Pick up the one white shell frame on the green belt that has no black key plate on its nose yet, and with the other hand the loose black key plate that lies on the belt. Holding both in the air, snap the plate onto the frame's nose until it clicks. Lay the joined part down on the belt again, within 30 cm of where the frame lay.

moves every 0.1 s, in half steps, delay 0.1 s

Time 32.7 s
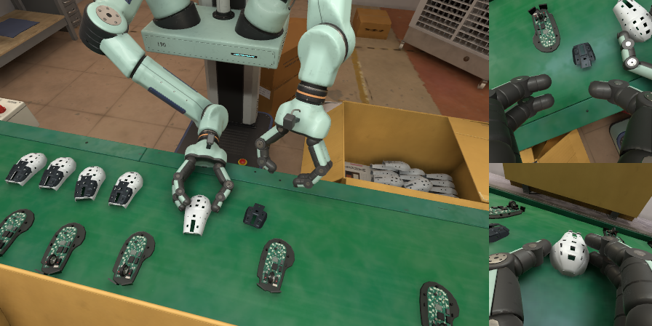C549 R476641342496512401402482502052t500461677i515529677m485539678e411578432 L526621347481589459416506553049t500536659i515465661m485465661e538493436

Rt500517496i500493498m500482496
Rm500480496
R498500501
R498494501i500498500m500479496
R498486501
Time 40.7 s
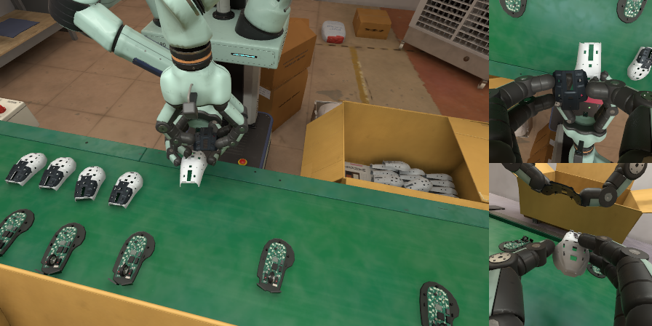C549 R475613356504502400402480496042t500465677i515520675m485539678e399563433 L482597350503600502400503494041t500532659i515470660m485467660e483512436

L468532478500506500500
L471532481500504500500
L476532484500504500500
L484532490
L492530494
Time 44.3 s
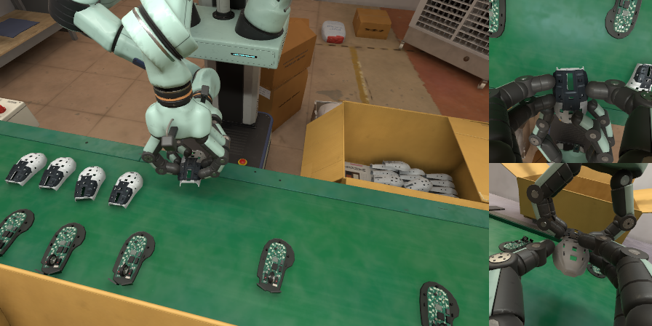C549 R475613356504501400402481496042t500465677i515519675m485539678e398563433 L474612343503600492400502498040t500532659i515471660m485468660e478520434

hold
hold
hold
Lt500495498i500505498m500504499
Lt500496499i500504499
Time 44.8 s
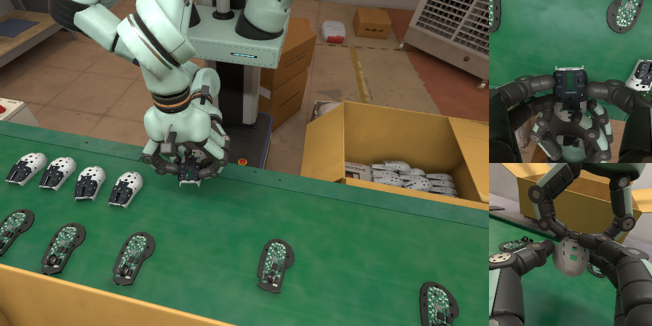C549 R475613356504501400402481496042t500465677i515519674m485539678e398563433 L473612343503600498400503498041t500532659i515470660m485468660e480523431

Lt500499500i500501500m500501500
Lt500501500i500499500m500499500
hold
Lt500501500i500498500m500499500
Lt500501500m500499501
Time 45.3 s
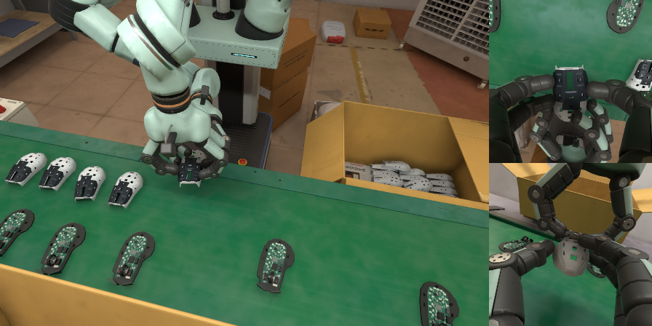C549 R475613356504502400402481496042t500465677i515519675m485539678e398563433 L473612343503600498400503498043t500533659i515470660m485467660e480523431

Lt500504500i500497499m500496504
Lt500508506i500493506m500494510
Lt500510511i500494508m500490514
Lt500507511i500492512m500496510
Li500495508m500497505
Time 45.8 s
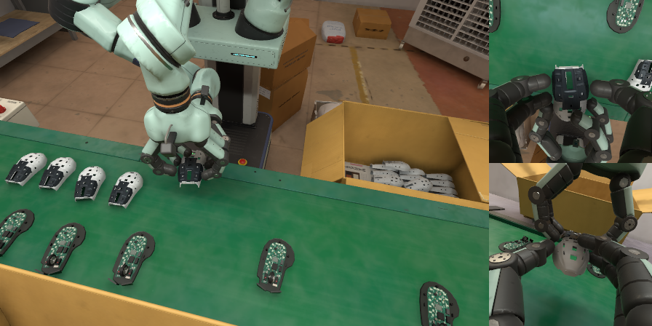C549 R475613356504502400402481496042t500465677i515519675m485539678e399563433 L473612344503600498400503498054t500539662i515464663m485461667e480523431

Lt500501503i500496505m500501500
Lt500503502m500500499
Lt500501500
Lt500498499
Lt500498498
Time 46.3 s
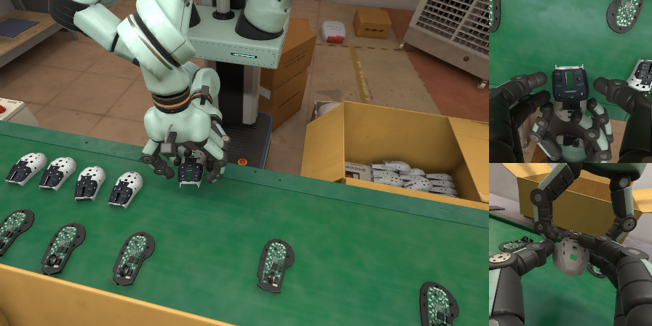C549 R475613356504502400402481496042t500465677i515519675m485539678e399563433 L473612343503600498400503498066t500546673i515457673m485457673e480523431

L500500500501500502500t500500499
L502502499495502512500t500501500
L504504501489504524500
L507504502486504531500
L507504502488504535500
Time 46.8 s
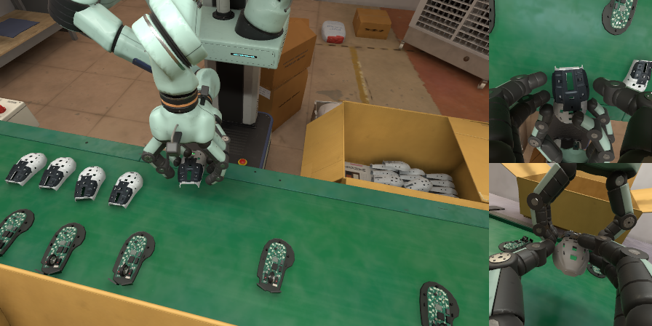C549 R475613356504502400402481496042t500465677i515519675m485539678e399563433 L474613343494600495400494499066t500545672i515457673m485457673e482518432

L506506500490504536500
L504504501495504537500e566474484
L502504501501504537500
L502504499505504538500
L503504497507502538500
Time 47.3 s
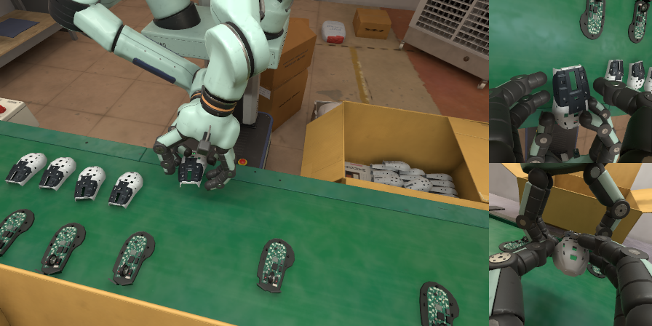C549 R475613356504502400402481496042t500465677i515519675m485539678e398563433 L474614344462592490407462504066t500545672i515457673m485457673e498509429

L502502499505502538500
L500502500505504538500
L502502499505504538500
L502502499505502538500
L500502500507500538500
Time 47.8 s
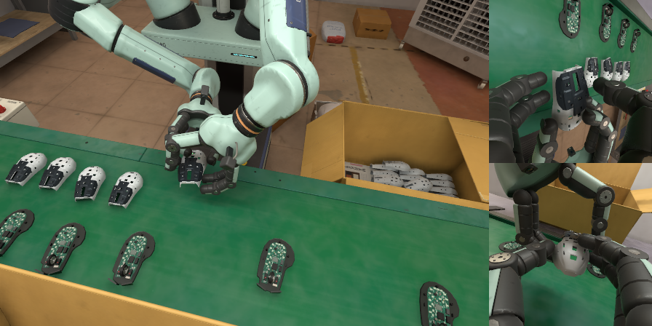C549 R475613356504502400402481496042t500465677i515519675m485539678e398563433 L473615343436577495423436504066t500545672i515457673m485457673e517514421

L501500502507500538500
L502500499506502534500
L502500499504502522500
hold
hold
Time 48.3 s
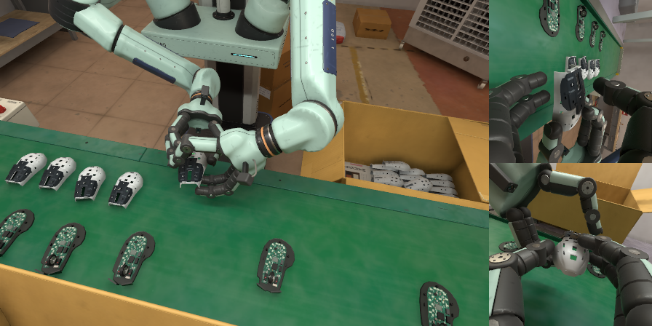C549 R475613356504502400402481496042t500465677i515519675m485539678e398563433 L473614343415553500447415500066t500545672i515457673m485457673e529524414

hold
L500500500502498514500t500498497i500502497m500501497
L498498501502498529500t500495492i500505492m500505492
L500498500504498534500t500495492
L498496501505500536500t500496494i500504492m500505492
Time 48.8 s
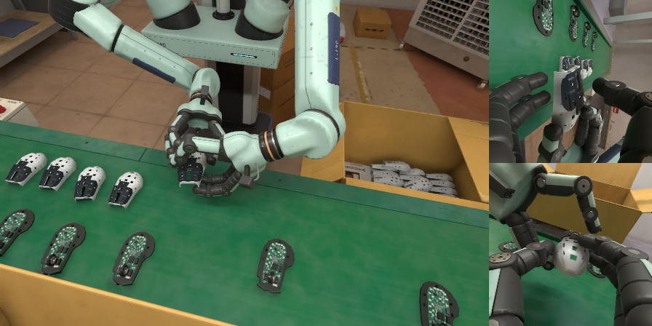C549 R475613356504502400402481496042t500465677i515519675m485539678e398563433 L472614344410543500457410499061t500543669i515460670m485459670e533528413

L496496501503500539500i500504493m500504493
L498496501503498539500t500499498i500505495m500504495
L500496500505498536500t500499498i500505498m500504498
L498496501504498534500t500498496i500504499m500504499
L498498501503498522500t500497497i500505500m500505500
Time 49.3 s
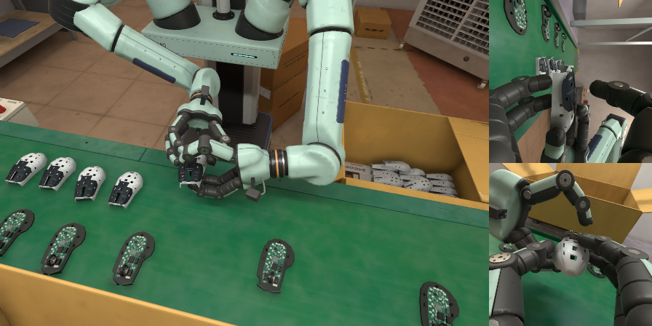C549 R475613356504502400402481496042t500465677i515519675m485539678e398563433 L472612344401515500485401495050t500538662i515466661m485466660e542543409

Lt500496498i500505499m500505500
Lt500496500i500505500m500505500
Lt500496500i500505500m500505500
Lt500497500i500505500m500505500
Lt500495500i500505500m500505500
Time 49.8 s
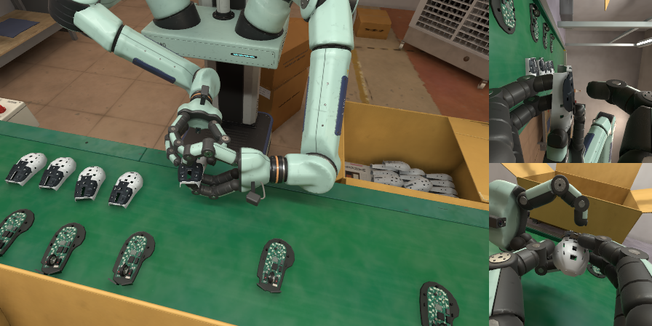C549 R475613356504502400402481496042t500465677i515519675m485539678e398563433 L471611344400502499498400493037t500533658i515474660m485474660e544548408

Lt500495500i500505500m500505500
Lt500495500i500505500m500505500
Lt500496500i500505500m500505500
Lt500496500i500505500m500505500
Lt500495500i500505500m500505500
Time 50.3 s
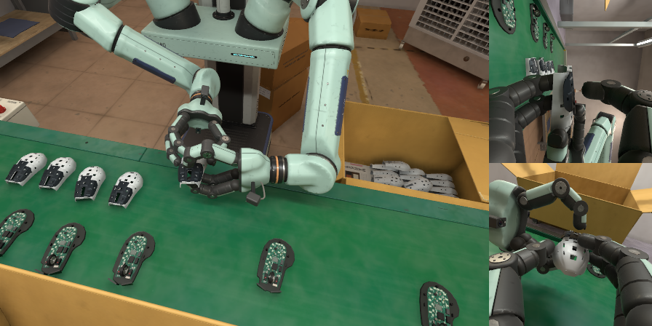C549 R475613356504502400402481496042t500465677i515519675m485539678e398563433 L471611344400502499498400493023t500526659i515481660m485481660e544548408

Lt500495500i500505500m500505500
Lt500495500i500505500m500505500
Lt500495500i500505500m500505500
Lt500495500i500505500m500505500
Lt500495500i500505500m500500499
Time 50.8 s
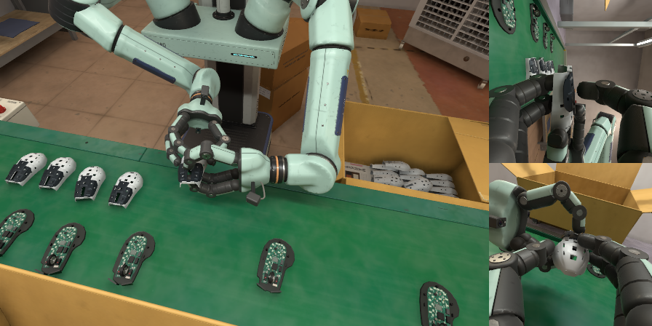C549 R475613356504502400402481496042t500465677i515519675m485539678e398563433 L471611344400502499498400493009t500519659i515488660m485488660e544548408

Lt500495500i500504500m500499500
Rt500514496i500501500 Lt500496497i500502498m500504498
Lt500491493i500507494m500510495
Lt500485489i500513491m500515492
Lt500484489i500514491m500515491
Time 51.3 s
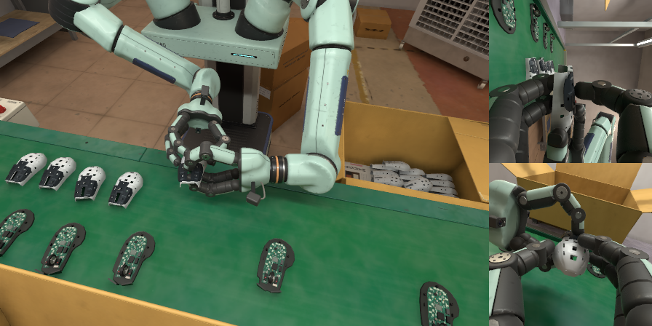C549 R475613356504501400402481496042t500465677i515520675m485539678e399563433 L471611344400502499498400493003t500516658i515491660m485489660e544548408

Lt500483490i500515492m500516492
Lt500483489
hold
Lt500487492i500511494m500511494
Lt500495498i500504498m500504498
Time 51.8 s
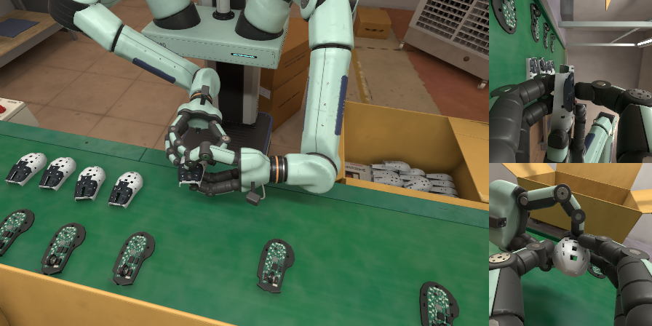C549 R475613356504501400402480496043t500464677i515520675m485540679e399563433 L471611344400502499498400493001t500515658i515492659m485491660e544548408

Lt500501500i500499500m500500499
Lm500499500
Lt500501499i500499499
Lt500501499i500499499m500500499
Lt500503499i500496499m500498499
Lt500507500i500491500m500492499
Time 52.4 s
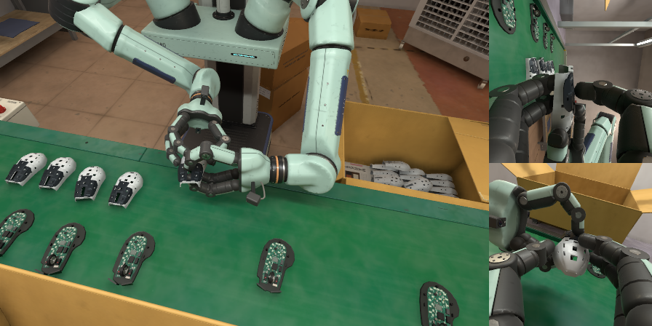C549 R475613356504501400402481496042t500465677i515520675m485539679e398563433 L471611344400502499498400493005t500517658i515491659m485489660e544548408

Lt500509501i500487501m500487500
Lt500511501i500486501m500486500
Lt500511501i500487501m500488501
Lt500511502i500488501m500489501
Lt500511506i500488504m500489504
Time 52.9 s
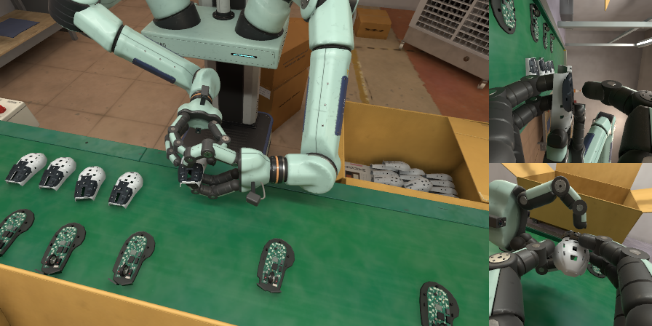C549 R475613356504502400402481496042t500465677i515520675m485539678e398563433 L471611344400502499498400493032t500529659i515475660m485474660e544548408

Lt500507505i500490505m500491505
Lt500503502i500494504
hold
L502500499
L508504500e498504499
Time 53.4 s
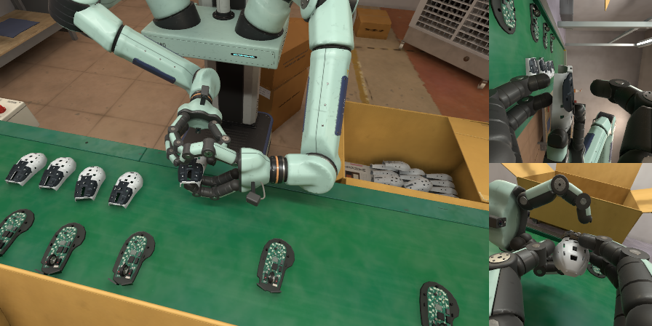C549 R475613356504502400402481496042t500465677i515520675m485539678e398563433 L471611344400502499498400493054t500539663i515463665m485462665e544548408

L521508500
L536506502
L552502501499500496500
L568492503497502490500
R500500500 L582480502495500483500
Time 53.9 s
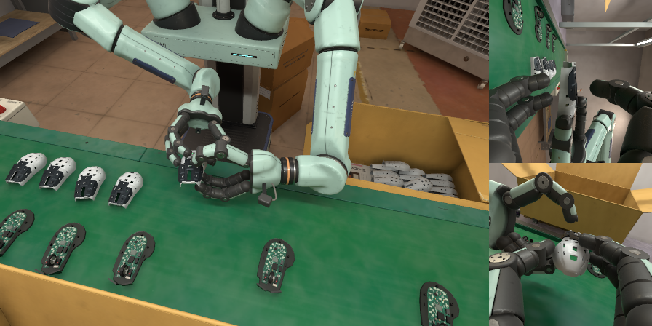C549 R475613356504502400402481496042t500465677i515520675m485539678e398563433 L479613344400503499497400494054t500539663i515463665m485462665e547549408

R500508494502502499500 L592472506492496473500
R502518485504504501500 L594468507489492470500
R503530474508506500500 L593466510488490468500
R502542466510506499500 L591466510488490466500
R502552466510506499500 L586464509486490467500e506410542
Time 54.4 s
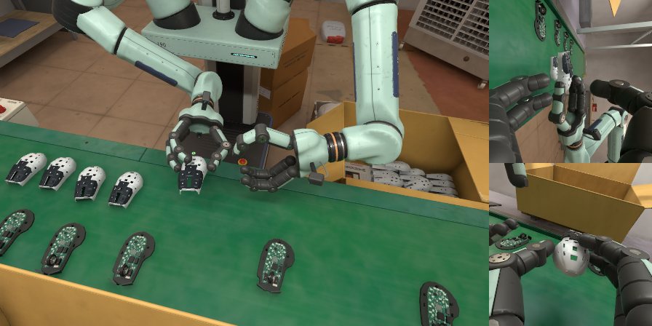C549 R475617352501505400402481498042t500465677i515520675m485539678e401565433 L503606345403525492475403501054t500539663i515463665m485462665e556530415

R503556468508506500500 L584466510486488469500e503418543
R503556474506506500500 L578470510489488470500
R500552479506504500500 L569474508492490473500
R498546486 L556476506493492477500
R497542490 L545482505492494481500
